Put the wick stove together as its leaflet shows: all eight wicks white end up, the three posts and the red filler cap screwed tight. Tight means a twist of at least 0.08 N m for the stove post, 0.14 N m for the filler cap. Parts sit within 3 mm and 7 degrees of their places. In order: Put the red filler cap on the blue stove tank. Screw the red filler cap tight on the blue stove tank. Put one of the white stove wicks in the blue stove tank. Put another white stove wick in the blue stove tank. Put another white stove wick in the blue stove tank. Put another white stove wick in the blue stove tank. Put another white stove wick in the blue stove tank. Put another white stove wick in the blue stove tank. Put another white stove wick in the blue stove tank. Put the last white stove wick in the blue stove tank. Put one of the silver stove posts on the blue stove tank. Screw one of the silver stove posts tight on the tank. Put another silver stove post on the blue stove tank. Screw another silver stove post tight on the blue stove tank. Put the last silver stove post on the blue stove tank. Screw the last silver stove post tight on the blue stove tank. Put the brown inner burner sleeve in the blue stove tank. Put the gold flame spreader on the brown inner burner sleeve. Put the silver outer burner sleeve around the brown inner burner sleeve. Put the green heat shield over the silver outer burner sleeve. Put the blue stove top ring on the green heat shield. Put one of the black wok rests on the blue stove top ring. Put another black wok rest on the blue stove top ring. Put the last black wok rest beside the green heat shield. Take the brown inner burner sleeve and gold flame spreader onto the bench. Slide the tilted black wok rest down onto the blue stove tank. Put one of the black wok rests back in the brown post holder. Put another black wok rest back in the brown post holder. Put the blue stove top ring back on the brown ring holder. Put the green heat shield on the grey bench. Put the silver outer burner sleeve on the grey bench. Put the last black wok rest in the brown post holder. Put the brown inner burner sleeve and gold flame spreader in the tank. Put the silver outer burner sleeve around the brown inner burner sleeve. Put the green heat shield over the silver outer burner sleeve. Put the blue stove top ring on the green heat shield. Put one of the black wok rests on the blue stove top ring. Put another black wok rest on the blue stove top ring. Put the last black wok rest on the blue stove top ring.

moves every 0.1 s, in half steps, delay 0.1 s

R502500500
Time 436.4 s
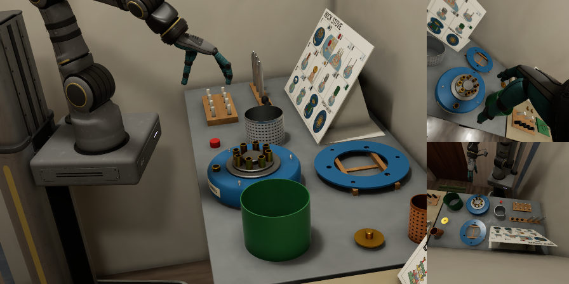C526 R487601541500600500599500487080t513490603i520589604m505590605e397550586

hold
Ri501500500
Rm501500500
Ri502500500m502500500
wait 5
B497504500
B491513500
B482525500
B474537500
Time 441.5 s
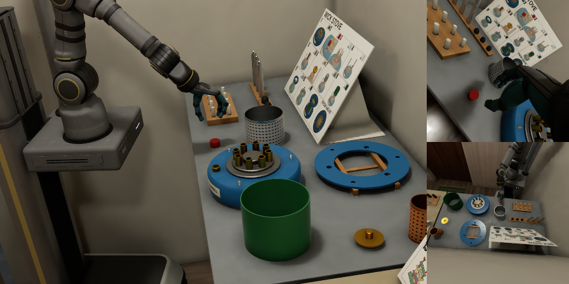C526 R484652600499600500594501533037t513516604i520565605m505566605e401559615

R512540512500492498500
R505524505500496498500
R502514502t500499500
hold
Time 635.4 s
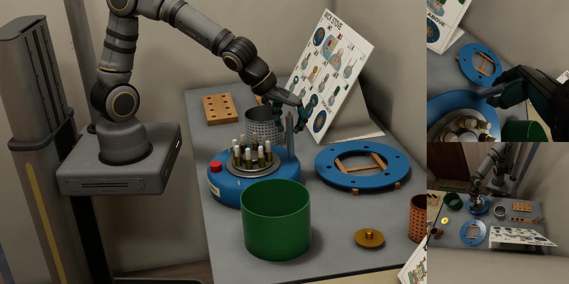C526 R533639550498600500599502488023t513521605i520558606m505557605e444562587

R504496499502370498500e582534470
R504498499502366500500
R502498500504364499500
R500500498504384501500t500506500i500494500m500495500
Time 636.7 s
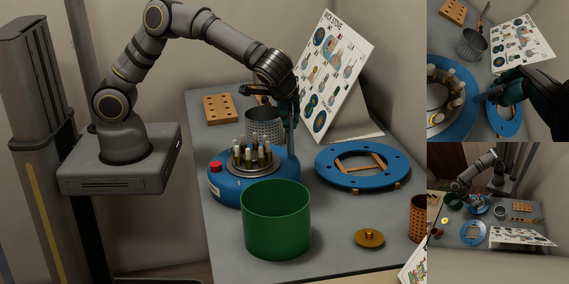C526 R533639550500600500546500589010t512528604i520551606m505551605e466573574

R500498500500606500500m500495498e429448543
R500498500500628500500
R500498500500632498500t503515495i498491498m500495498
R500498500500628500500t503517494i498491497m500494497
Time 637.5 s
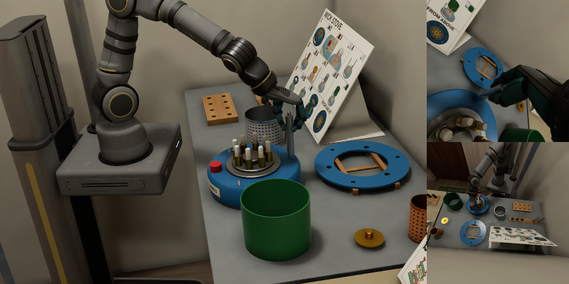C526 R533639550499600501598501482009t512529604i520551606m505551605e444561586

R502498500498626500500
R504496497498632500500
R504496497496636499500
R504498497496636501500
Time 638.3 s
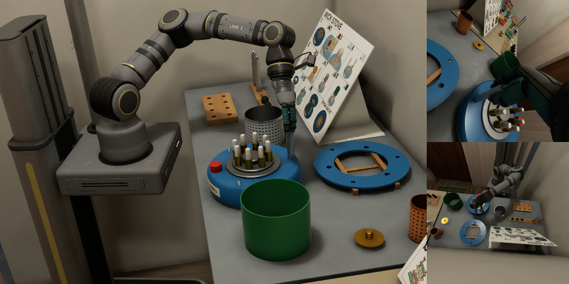C526 R533639550501600500481500402010t511528604i520551606m505550605e470595620

R499500496500560502500
hold
Rt505519493
hold
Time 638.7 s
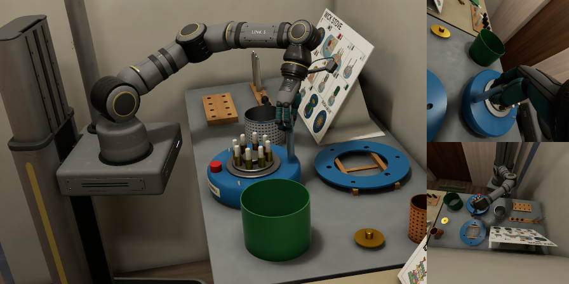C526 R533639550500600500439500420009t511528604i520550606m505550605e479601611

Rt505517494i498491497
R499498496500498500500t502508498i499496499m500497499
R499498496500496500500t499500500i500501500m500501500
R499498496500464500500t499499500
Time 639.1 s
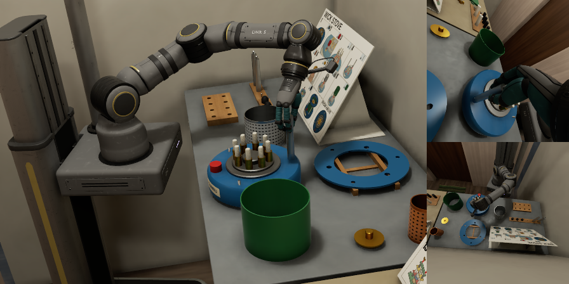C526 R533639550500600500439500421010t512527604i520551606m505550605e479601611

R499500496500422502500t500499500i500502500m500502500
R500500498500384502500t501499500i500503500m500502500e424450570
R498500500500370500500t500497499i500504500m500504500
R498498498498366500500t501496499i500505500m500505500
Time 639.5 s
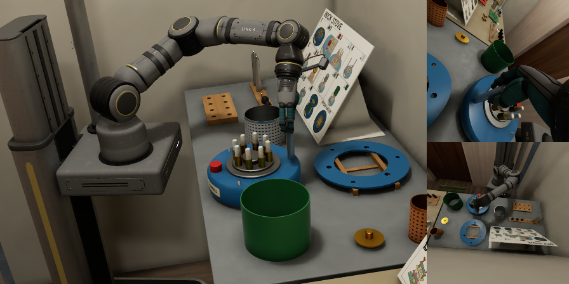C526 R533639550500600501473501404015t511524605i520553606m505552605e472596618

R498498498498364500500
R500500498498364500500t501498500i500502500
R500504498500366500500t501500500
R500504498500372500500
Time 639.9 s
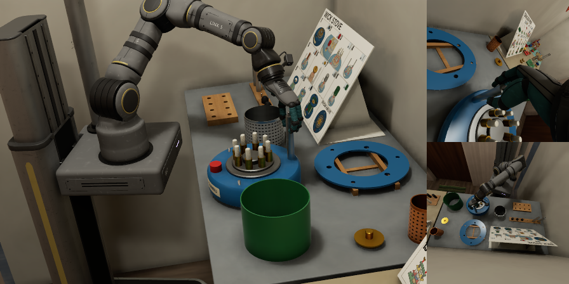C526 R533639550499600500552501415023t512521604i520557606m505557605e455577616

R500502498502380500500
R502494498502386498500
R502488498502388498500
R502490500501384496500
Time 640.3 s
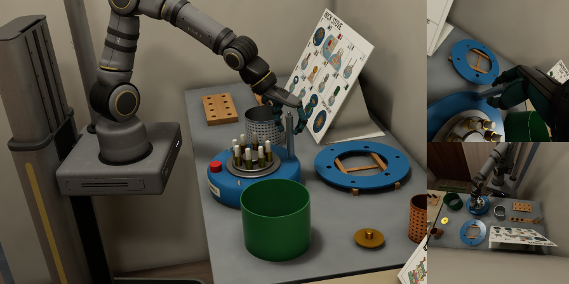C526 R533640550498600500596502473023t513521604i520557606m505557605e444561588

R504494499502376498500e568526470
R504496499502370498500
R504498499502366500500m501500500
R502498500504370499500t500501500i500497499m501498500
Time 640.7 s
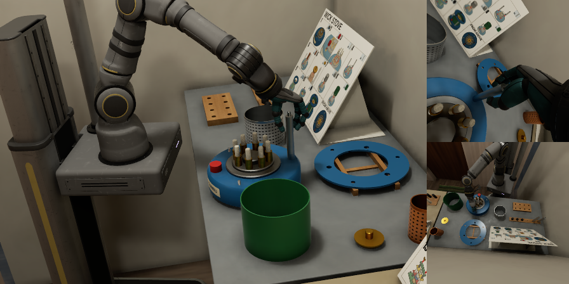C526 R533639550499600498590501544023t513521604i520557606m505557605e453564580

R500500498504404501500t500504500i500494499m500495500
R498500498504446501500i500495500
R498500498t500504500i500496500m500495500
Rt500503500i500501500m500495500
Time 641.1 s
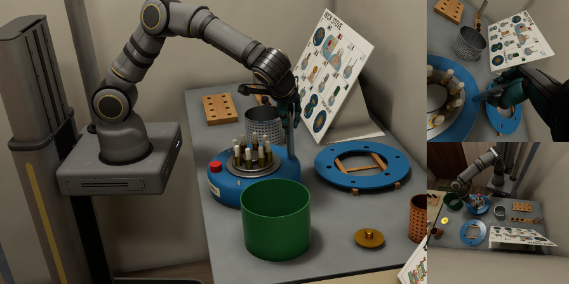C526 R533639550500600499547500588016t513524604i520553605m505554605e465573574

Rt500503500i500502500m500495500
Rt500501500i500499500m500499500
Rt501507498i499494499m500496498
R500500498500506500500t501509497m500495497
R500500500500542500500t501507498
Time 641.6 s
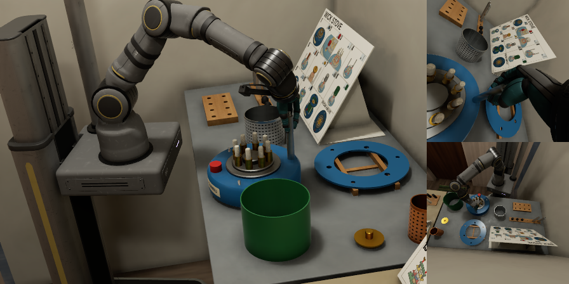C526 R533639550500600500546500589013t513526604i520552605m505551606e466573573

R500500500500586500500t501509497i499495498e444458537
R500498500500620500500t501510497i499494498m499494497
R500500498500632500500t501512496
R500500498500630500500t501513496i499494498m499493497
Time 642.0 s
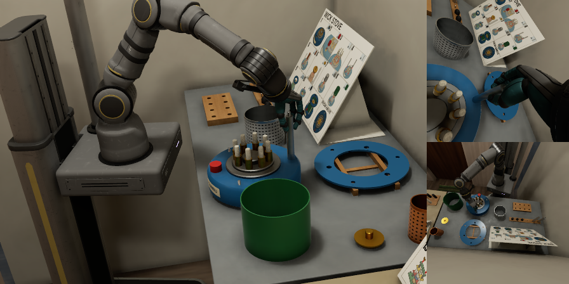C526 R533639550500600500578500563011t513527604i520551605m505551605e458568578

R498500498498624500500t501515495i499493498m500493497
R500500498498618500500t502516494i499492497
R500502500498612500500t502515495m500492497e482498565
R502502500500612498500i498491497
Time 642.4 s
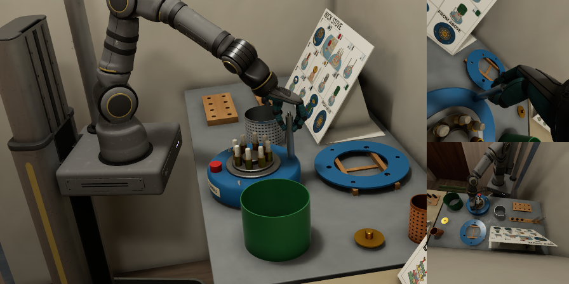C526 R533639550499600500600501491010t513528603i521552605m505551605e444561584

R502500500498618498500
R502498500498628498500
R504496499496632501500
R504498497498636500500
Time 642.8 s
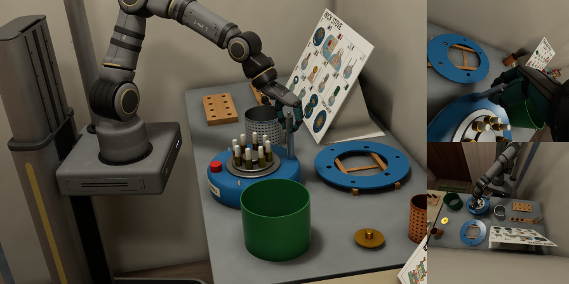C526 R533639550500600501569501428010t513528604i521551605m505550605e450568607

R504498497498636502500
R502500498498636502500
R502500498498636502500e602596460
R502500498498626502500
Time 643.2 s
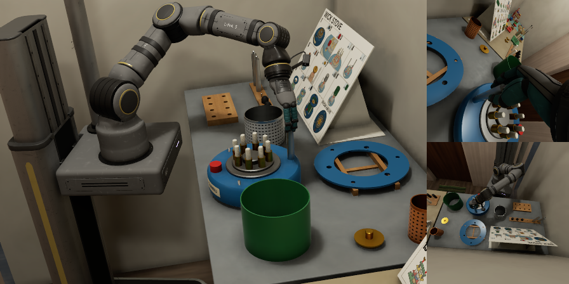C526 R533639550501600501494501400010t512527604i520550605m505550605e467591620

R499500496498586502500
R499500496500542502500
hold
hold
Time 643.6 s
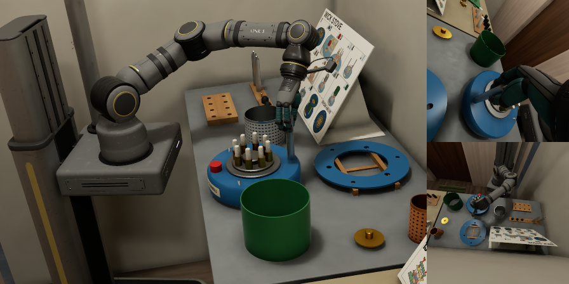C526 R533639550501600499440500420010t511527604i520550605m505550605e478600611

Ri498494498
Rt502508498i499497499m500497499
R499500496500490502500t500499500i501500500m500501500
R499500496500452502500i500501500
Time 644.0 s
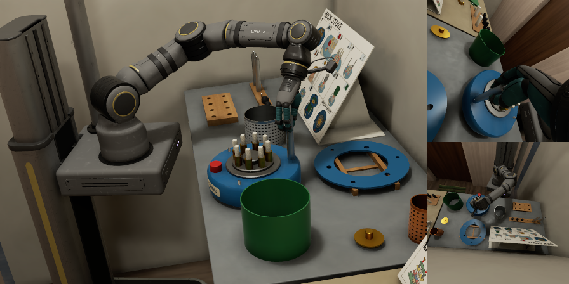C526 R533639550501600499439500420010t511527604i520550605m505550605e478600611

R500500498500408502500t500499500i500502500m500502500e441462561
R500500500500378502500t500499500i500503500m500502500
R498500500500368502500t500498500i500504500m500503500
R498500498498364500500t500497500m500504500
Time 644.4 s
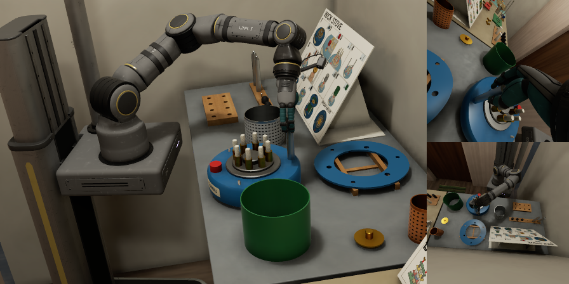C526 R533639550501600500479500402015t511524604i520552605m505552605e470594619

R498500498498364500500m500503500
R500500498498364500500t501499500i500502500m500503500
R500504498500366502500
R502504498500376500500t502500500
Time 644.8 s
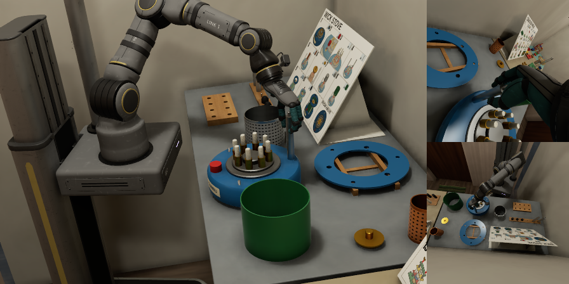C526 R533639550500600500557500418021t511522604i520555605m505556605e453574613

R502498498500386500500i500501500m501501500
R502492498500392498500
R502490498502390498500
R502492500502386498500e542514463
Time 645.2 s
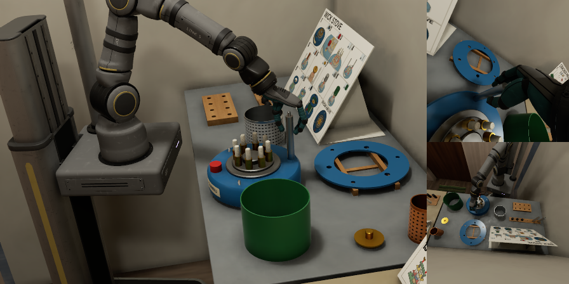C526 R533640550498600499597502476022t513522604i520557605m505557605e444561586

R504494499504378497500
R504496501504370497500
R504498499504366499500
R502500498502372500500t500502500i500498500m500497500
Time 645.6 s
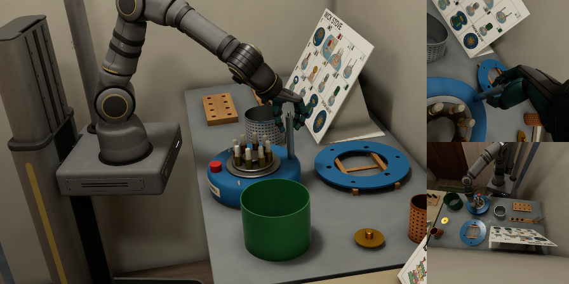C526 R533639550499600499589501546022t513522604i520557605m506557605e453565580

R500500498502408500500t500505500i500496500m500495500
R500500498502452500500m500495500
R500498498502484502500t500504500i500496500m500495500
Rt500504500i500496500m500495500
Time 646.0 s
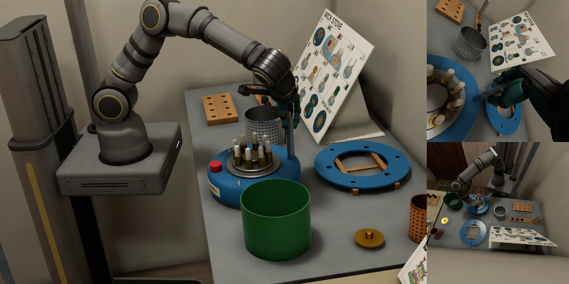C526 R533639550500600499547501588015t513525604i520554605m506553605e465573573

Rt500499500i500496500m500499500
Rt500504499i499499500m499497499
Rt501511496i499496498m499494497
R500500498500508500500t502517494i498494497m499492496
R500500500500546500500t501512496i499495498m500494497
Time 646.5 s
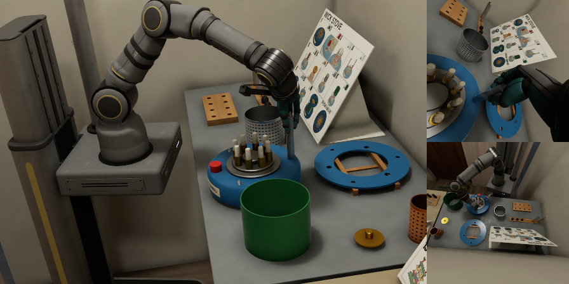C526 R533639550500600500546500589012t513527604i520552605m505551606e465573573

R500500500500590498500t501512496i499494498m500493497e441454540
R500498500500624498500i499493498
R500498500500634500500t501513496
R500498500500628500500t501515495i498492498m500493497
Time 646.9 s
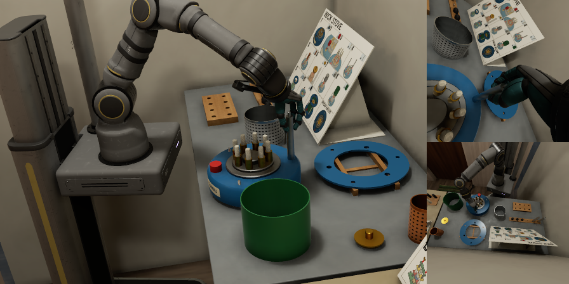C526 R533639550500600499579500562010t513528604i520552605m505550605e457567578

R498500500500620500500t502517494m500492497
R500500500500614500500i498491497
R500502500500608500500m499491496e480498555
R502504500500606500500
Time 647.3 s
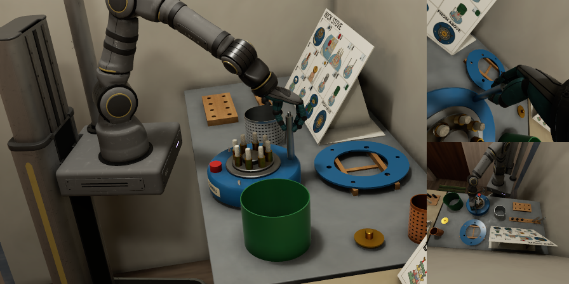C526 R533639550499600500600501490010t513529604i520552605m506551605e444561583

R502502500498614500500
R502498498496626501500
R502496498496634499500
R504498497496636499500
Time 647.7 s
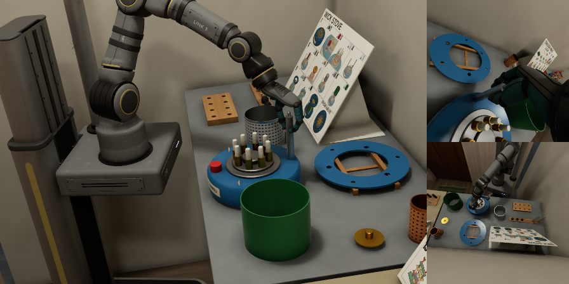C526 R533639550499600502571502430009t513528604i520552605m504550605e449567604

R504498497498636500500
R504500497498638502500
R501500496498638502500
R501500496498630502500
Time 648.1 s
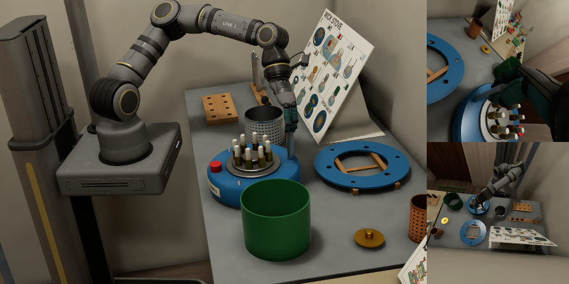C526 R533639550501600501496501400010t512528604i520551605m504549605e466589619

R499500496498590500500
R499500496500546502500
hold
hold
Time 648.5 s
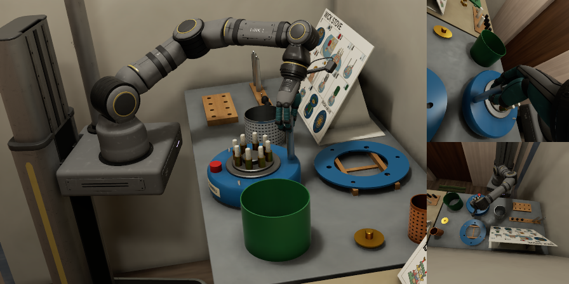C526 R533639550501600500440500420009t512528604i520551605m504549605e478598611

hold
Rt502514496i499494498m500495498
R499500496500490500500t501505499i500498500m500498500
R499498496500452500500t500499500i500501500m500501500e471486538
R499498496500408500500t500499500
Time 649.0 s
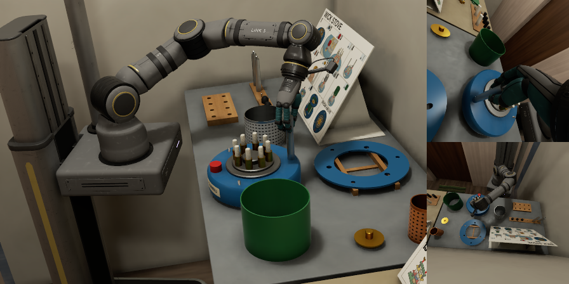C526 R533639550500600500440500420010t512527604i520551605m504549605e478598610

R500498498498378500500t500499500i500502500m500502500
R500500498498368500500t500499500i500503500m500503500
R500500498498366500500t500497499i500504500m500504500
R500502498498364500500t500497499i500502500
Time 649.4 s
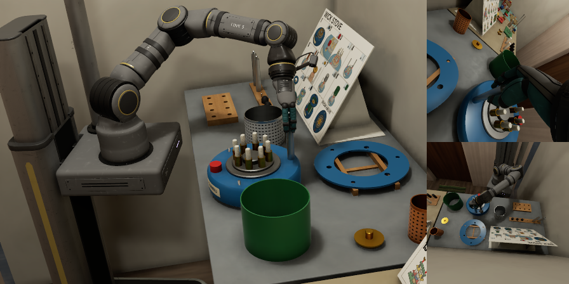C526 R533639550500600500499500400015t512524605i520553605m504552605e465588619

R498502498500364500500i500501500
R498504498500366500500t500499500m500502500
R500502498502376500500i500501500m501502500
R502498500500386498500t501500501
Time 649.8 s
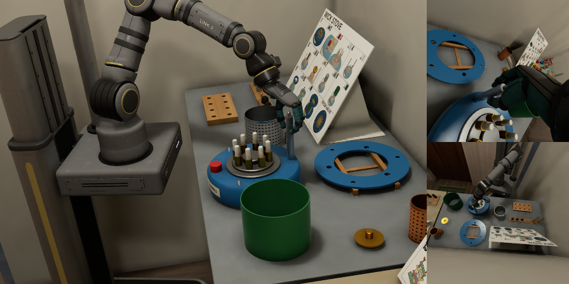C526 R533640550499600500573501431021t512522604i520555605m504555605e449567604

R502492498500392498500
R502490498500392498500i500501500
R502492500502386498500
R504494501504378497500
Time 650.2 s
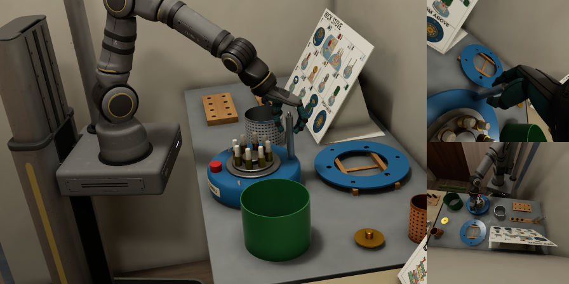C526 R532640550498600499600501492022t513521605i520556605m505557605e444561583

R504496499504370497500e590540468
R504498499504366499500
R502498500502372500500t500504500i500498500m500497500
R500500500502408502500t500506500i500496500m500495500
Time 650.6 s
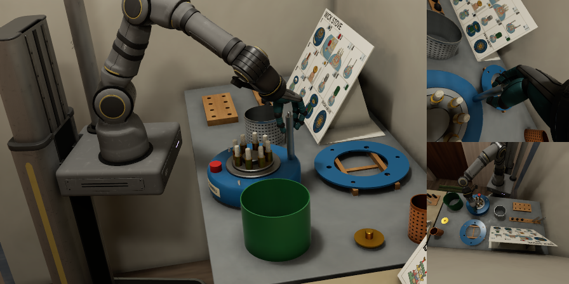C526 R533639550500600499578501563022t513522605i520557605m505557605e457567577

R500500498502452502500t500506500m500495500
Rt500506500i500496500m500495500
Rt500501500i500496500m500495500
R500498498502500500500i500497500m500500499
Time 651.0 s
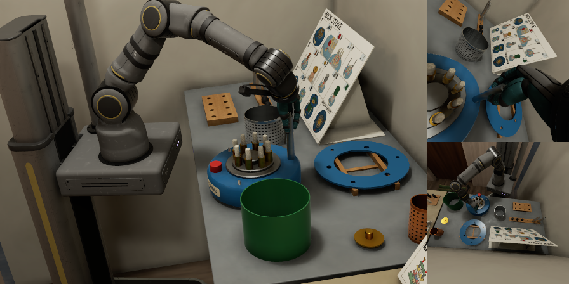C526 R533639550500600499546501589013t513526605i520553605m505552606e465573573

Rt501509497i500498499m500497498
R500500498t502517494i499495498m500494497
R500500500500508500500t502518493i499493497m500492496
R500498500500546500500t501514495i499494498m500493497
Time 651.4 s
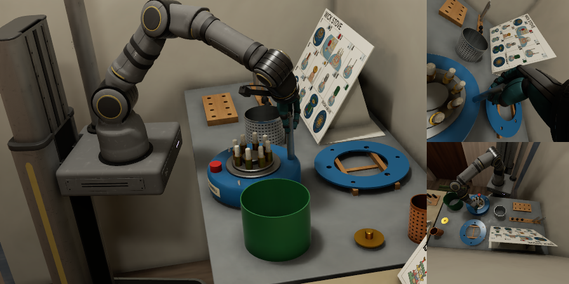C526 R533639550500600500546500589011t513528604i520553605m505552605e465573572

R500498500500590500500t501513496
R500498500500622500500
R500498500500632500500t501514495
R500498500500628500500t502516494i498493498m499493497
